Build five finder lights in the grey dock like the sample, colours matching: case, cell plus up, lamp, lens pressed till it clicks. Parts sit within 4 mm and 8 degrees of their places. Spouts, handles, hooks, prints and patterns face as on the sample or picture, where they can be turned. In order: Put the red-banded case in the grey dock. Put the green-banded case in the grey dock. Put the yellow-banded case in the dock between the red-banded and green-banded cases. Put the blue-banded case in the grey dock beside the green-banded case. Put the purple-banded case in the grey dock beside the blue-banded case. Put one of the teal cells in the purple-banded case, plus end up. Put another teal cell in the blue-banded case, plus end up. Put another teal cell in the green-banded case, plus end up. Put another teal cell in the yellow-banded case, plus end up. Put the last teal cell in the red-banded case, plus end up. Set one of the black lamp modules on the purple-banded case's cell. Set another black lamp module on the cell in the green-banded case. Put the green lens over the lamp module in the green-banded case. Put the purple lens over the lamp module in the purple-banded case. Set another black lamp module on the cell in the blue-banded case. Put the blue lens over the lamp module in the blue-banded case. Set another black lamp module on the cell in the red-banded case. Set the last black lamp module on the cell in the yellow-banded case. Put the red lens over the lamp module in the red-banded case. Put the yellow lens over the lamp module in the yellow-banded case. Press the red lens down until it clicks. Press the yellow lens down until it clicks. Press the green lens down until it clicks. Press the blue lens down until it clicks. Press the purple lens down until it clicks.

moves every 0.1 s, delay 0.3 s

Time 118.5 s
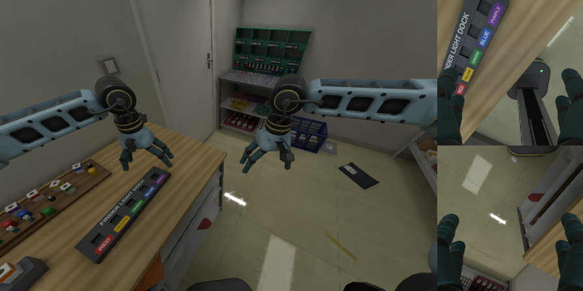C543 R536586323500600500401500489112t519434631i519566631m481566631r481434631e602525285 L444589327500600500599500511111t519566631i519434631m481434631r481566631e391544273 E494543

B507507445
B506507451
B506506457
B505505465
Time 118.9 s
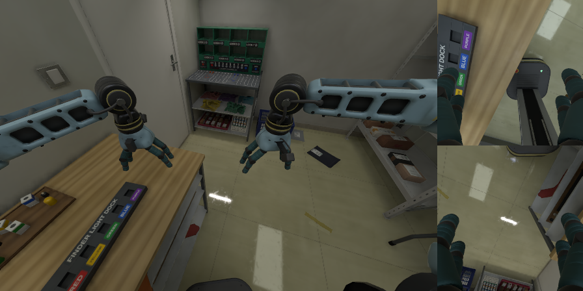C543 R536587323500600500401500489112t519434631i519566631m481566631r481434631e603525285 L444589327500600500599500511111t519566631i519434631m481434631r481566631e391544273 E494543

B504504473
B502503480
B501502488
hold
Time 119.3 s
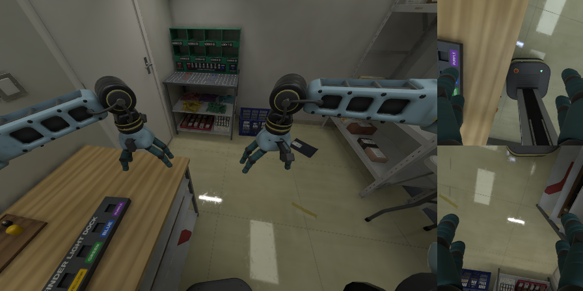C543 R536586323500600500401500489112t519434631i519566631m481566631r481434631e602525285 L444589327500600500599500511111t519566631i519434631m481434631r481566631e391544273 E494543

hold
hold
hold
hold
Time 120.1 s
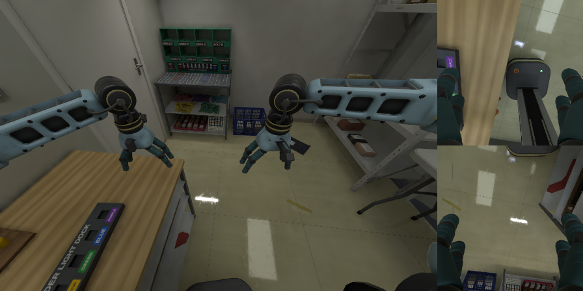C543 R536587323500600500401500489112t519434631i519566631m481566631r481434631e602525285 L444589327500600500599500511111t519566631i519434631m481434631r481566631e391544273 E494543

E624506
E645507
E658508
E660508
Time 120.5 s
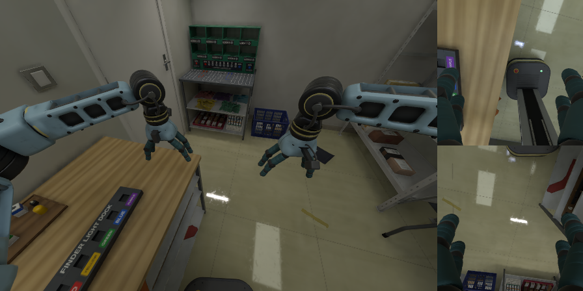C544 R554586314500600500400500509112t519434631i519566631m481566631r481434631e611525264 L465588336500600500600500491111t519566631i519434631m481434631r481566631e402544294 E506544

E652508
E634507
E608506
E574504
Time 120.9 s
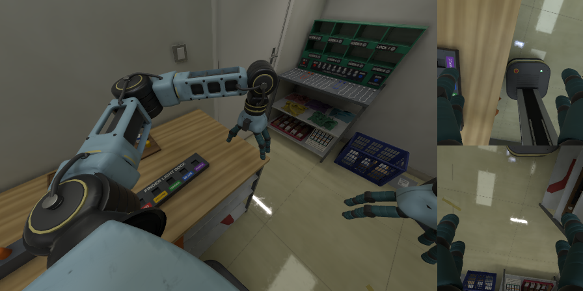C545 R594586266500600500425500566112t519434631i519566631m481566631r481434631e610524192 L535588337500600500575500434111t519566631i519434631m481434631r481566631e459543340 E542546

hold
hold
hold
hold
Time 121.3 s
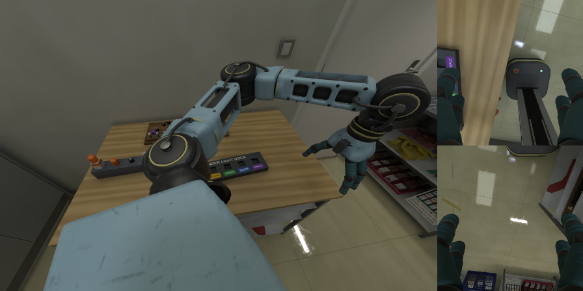C547 R600585217500600500466500594112t519434631i519566631m481566631r481434631e578524144 L582587308500600500534500406111t519566631i519434631m481434631r481566631e517543347 E571547

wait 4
L499500498499500500500
L498502494496499501500
L498505489493498501500
L497507484490498502500
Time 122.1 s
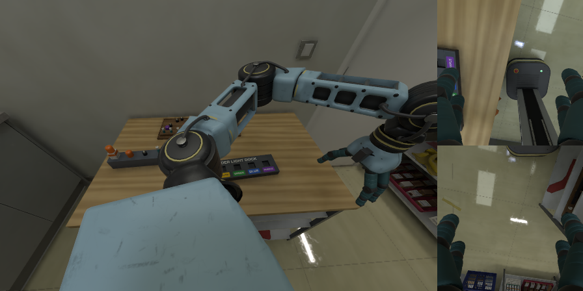C547 R599585211500600500472500596112t519434631i519566631m481566631r481434631e573524139 L587587303500600500528500404111t519566631i519434631m481434631r481566631e524543346 E574547

L496509478486497502500e501515501
L495510473483495504500e500521502
L494510469479494505500e501524501
L494509466476492506500e499527501
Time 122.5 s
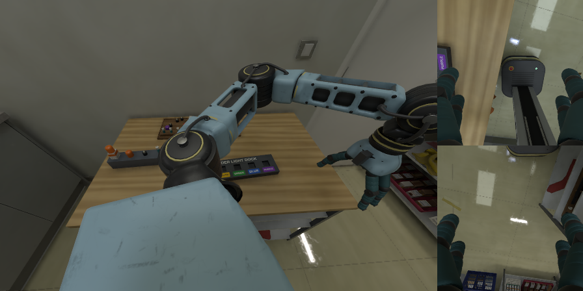C547 R599585211500600500472500596112t519434631i519566631m481566631r481434631e573524139 L586589300499600494529494405111t519566631i519434631m481434631r481566631e525544346 E574547

L494507463472490507500e496530502
L494503461469487509500e495533501
L495499461466485511500e492535501
L497495463464483513500e490538500
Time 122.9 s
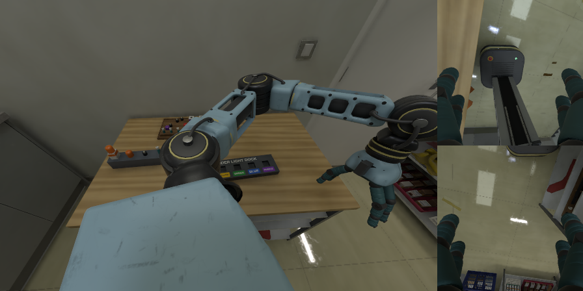C547 R599585211500600500472500596112t519434631i519566631m481566631r481434631e573524139 L585592289495596472536476410111t519566631i519434631m481434631r481566631e525551346 E574547

L499490467462480515500e487540499
L503486474460477518500e482542499
L507482483458474521500e477542498
L512480495457472523500e473542497
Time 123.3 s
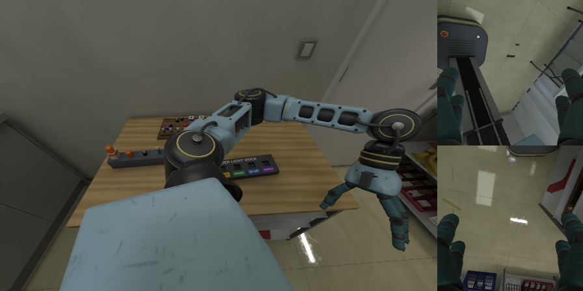C547 R599585211500600500472500596112t519434631i519566631m481566631r481434631e573524139 L584592276492579439553451431111t519566631i519434631m481434631r481566631e522562347 E574547

L517480508456469526500e468541496
L522483523455467529500e463539495
L525489539455465531500e459536494
L527497555455464533500e454533493
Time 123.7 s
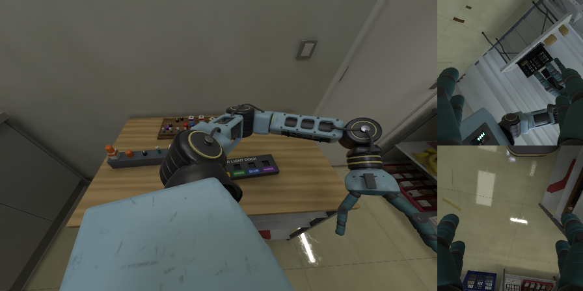C547 R599585211500600500472500596112t519434631i519566631m481566631r481434631e573524139 L586586268500541409578443474111t519566631i519434631m481434631r481566631e516576347 E574547

L525507572455463535500e450529492
L521519587454461536500e447523491
L514532600454460537500e444517491
L505544612455457537500e442512490
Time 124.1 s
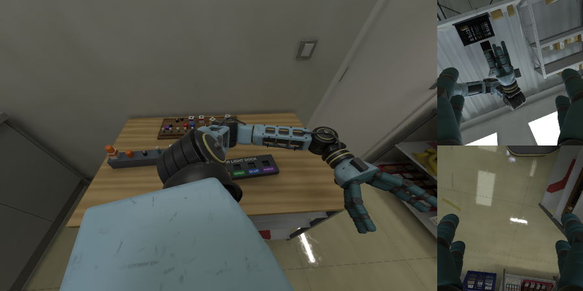C547 R599585211500600500472500596112t519434631i519566631m481566631r481434631e573524139 L595580278531498405592475530111t519566631i519434631m481434631r481566631e502588345 E574547

L497552624460450534500
L492552627472442529500
L489543618490438523500
L486529601508439521500
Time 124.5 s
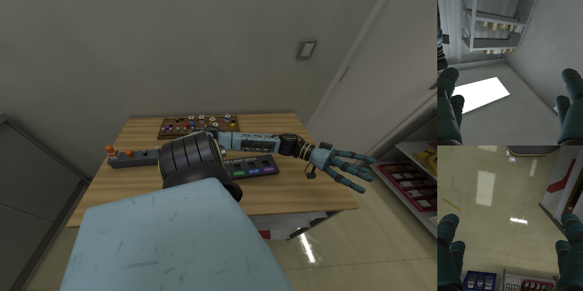C547 R599585211500600500472500596112t519434631i519566631m481566631r481434631e573524139 L602588310574478436567536565111t519566631i519434631m481434631r481566631e485593343 E574547

L479516587519443523500e487524471
L468506579521446526500e495525470
L454501576516448528500e502525471
L439496577506447527500e509524474
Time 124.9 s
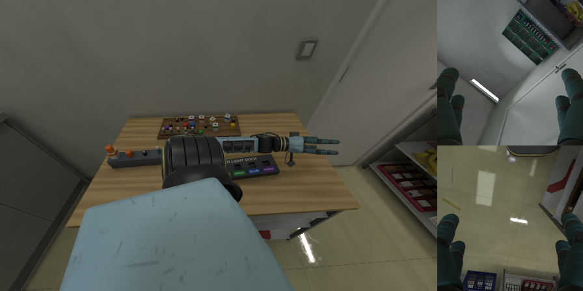C547 R599585211500600500472500596112t519434631i519566631m481566631r481434631e573524139 L600603350600496499503561579111t519566631i519434631m481434631r481566631e470597336 E574547

L422494580493444521500
L401495584478436509500e519515487
L379505586465427492500e517507496
L368517580459422474500e510498506
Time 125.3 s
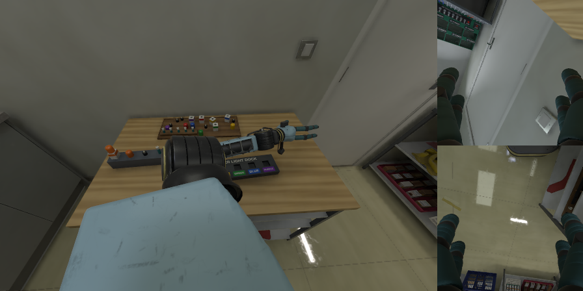C547 R599585211500600500472500596112t519434631i519566631m481566631r481434631e573524140 L587605378581519556441537572111t519566631i519434631m481434631r481566631e469604328 E574547

L371527567462423462500e498490513
L381531555469428457500e488483518
L392528545477434456500e480478519
L402522538483438457500e475473519
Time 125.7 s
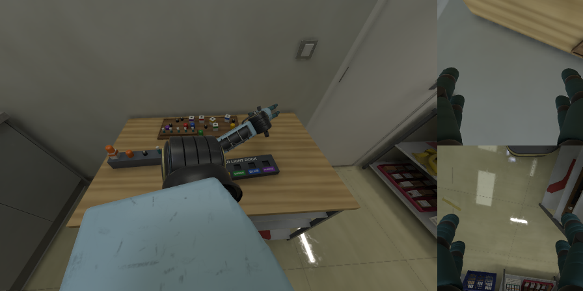C547 R599585211500600500472500596112t519434631i519566631m481566631r481434631e573524140 L550607407525545586414550499111t519566631i519434631m481434631r481566631e472607326 E574547

L412514532488442458500e474470519
L422506527491445459500e475468518
L433498523494448461500e478469516
L443491520496450463500e481469515
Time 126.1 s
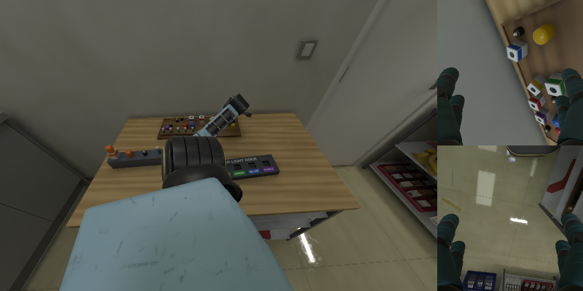C547 R599585211500600500472500596112t519434631i519566631m481566631r481434631e573524139 L512618424490569572475568431111t519566631i519434631m481434631r481566631e467601331 E574547

L453486518498454465500e484470514
L462483515499457467500e487472512
L470482513499461470500e490474510
L476481511499465473500e493477509
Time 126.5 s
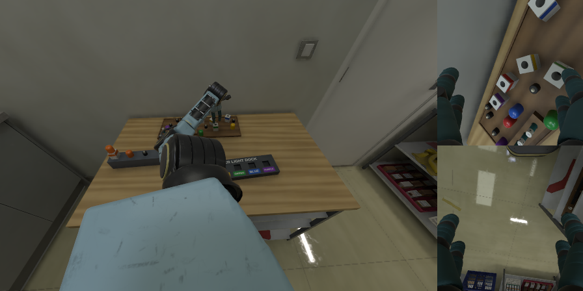C547 R599585211500600500472500596112t519434631i519566631m481566631r481434631e573524139 L488620432485581557549556433111t519566631i519434631m481434631r481566631e459591336 E574547

L482481509500469476500e494479508
L487482508500473479500e496482507
L491484506500478482500e497485505
L493487505500482485500e498488505
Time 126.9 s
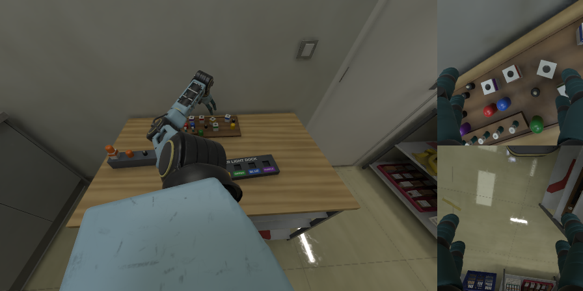C547 R599585211500600500472500596112t519434631i519566631m481566631r481434631e573524139 L477614437491587549589529465111t519566631i519434631m481434631r481566631e455582340 E574547

L495489503500487489500e499491504
L497492502500491492500e500495502
Le500497501
L499497499500498498500
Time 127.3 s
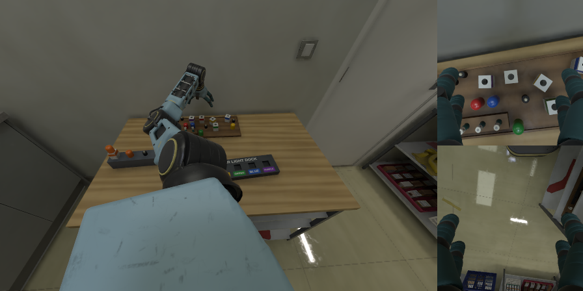C547 R599585211500600500472500596112t519434631i519566631m481566631r481434631e573524139 L474609440497588547599507492111t519566631i519434631m481434631r481566631e454577342 E574547

L499499499
hold
hold
hold
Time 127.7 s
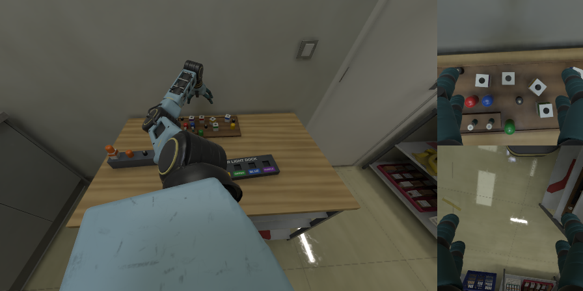C547 R599585211500600500472500596112t519434631i519566631m481566631r481434631e573524139 L473607440500588547600500500111t519566631i519434631m481434631r481566631e454575342 E574547

hold
hold
L499498498
L499498497
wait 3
L499497501t500494500i500506500m500506500r500494500
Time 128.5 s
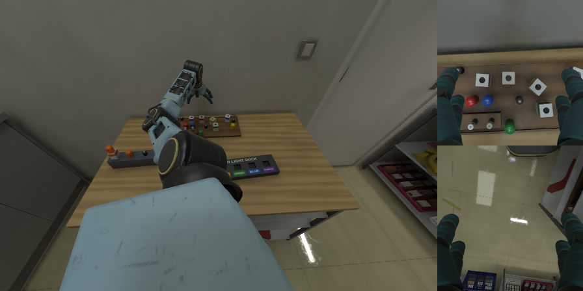C547 R599585211500600500472500596112t519434631i519566631m481566631r481434631e573524139 L473607440500588547600500500111t519566631i519434631m481434631r481566631e454575342 E574547

L499496503t500488500i500512500m500512500r500488500
L499495504t500488500i500512500m500512500r500488500
L499495504t500489500i500511500m500511500r500489500
L499495504t500489500i500511500m500511500r500489500
L499496504t500489500i500511500m500511500r500489500
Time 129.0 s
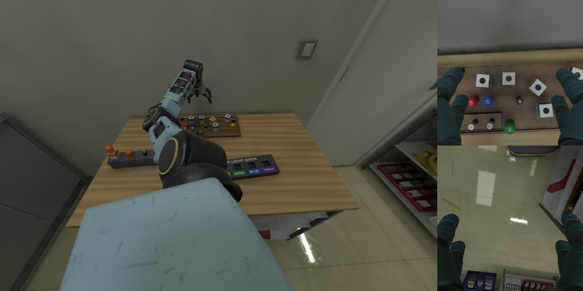C547 R599585211500600500472500596112t519434631i519566631m481566631r481434631e573524139 L473607441500588547600500500099t519557631i519442632m481442632r481558631e454575343 E574547

L499499504t500489500i500511500m500511500r500489500
L499503504t500489500i500511500m500511500r500489500
L498509505t500489500i500511500m500511500r500489500
L498513505t500495500i500511500m500511500r500489500
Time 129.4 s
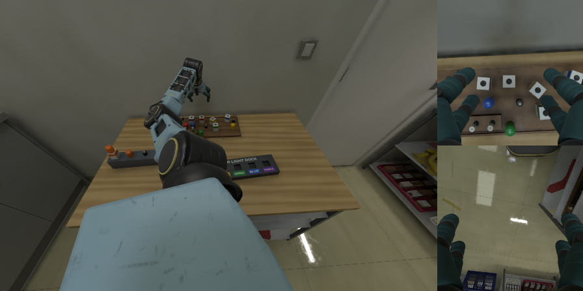C547 R599585211500600500472500596112t519434631i519566631m481566631r481434631e573524139 L473606443500588547600500500073t519544631i519454631m481454631r481546631e455573344 E574547

L498516505t500495500i500505500m500505500r500495500
L499517505i500505500m500505500r500495500
L499517505t500494499i500507499m500507499r500493499
L498517504t500499499i500502499m500502499r500498499
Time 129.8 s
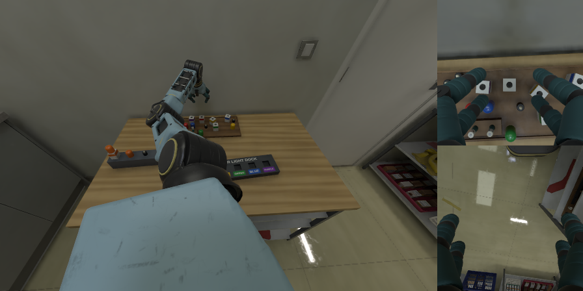C547 R599585211500600500472500596112t519434631i519566631m481566631r481434631e573524139 L473609445500588547600500500050t519533631i519467632m481467632r481534632e457573345 E574547

L498517503i500501500m500501500r500499500
L499518502t500501500i500499500m500499500r500501500
L499518501
L500518500
